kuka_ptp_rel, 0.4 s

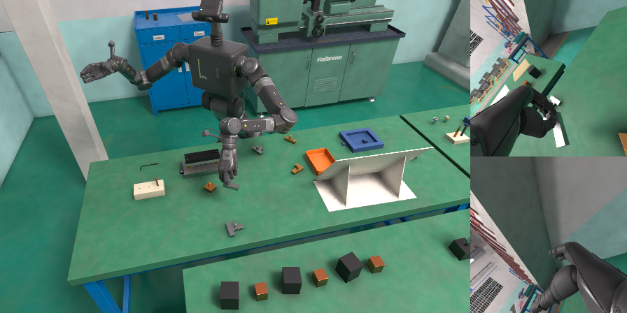R joints 28 49 2 119 -131 36 -78, 522 -280 477, 56 82 13, 81 -57 11, 96, tips 15 -12 123, 21 106 124, 4 106 125, -13 107 122, -28 104 102. L joints 49 55 -37 97 39 -85 46, 535 401 170, -2 5 -100, -92 -40 0, 3, tips 15 -37 124, 24 -54 125, 5 -58 125, -10 -40 61, -20 -38 55. Torso joints 368. Base. Camera 1280 942 1081, -63 -42 -65, -54 84 -2

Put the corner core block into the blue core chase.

R: PTP_REL {A1 0.05, A2 -0.02, A3 -0.08, A4 -0.09, A5 0.01, A6 -0.03, A7 -0.04}
L: PTP_REL {A1 -5.60, A2 5.15, A3 1.92, A4 12.75, A5 -2.18, A6 -15.46, A7 19.77}
L: GRIP(0.0)
